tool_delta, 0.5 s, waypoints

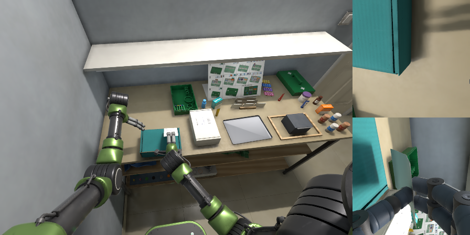R -24 754 460, -6 26 96, -2 -97 26, 0, tips 0 -6 144, 12 7 146, -12 6 146. L -252 776 514, 31 95 0, -95 31 0, 126, tips 0 75 145, 12 -74 147, -12 -74 147. Base. Head -8 52. Camera 1714, 0 79 61, 100 0 0

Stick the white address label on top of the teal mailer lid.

R496500500500500500500t500510496i500488494m500487494 L499496500499500500500t500500500i500500500m500500499 B500512500
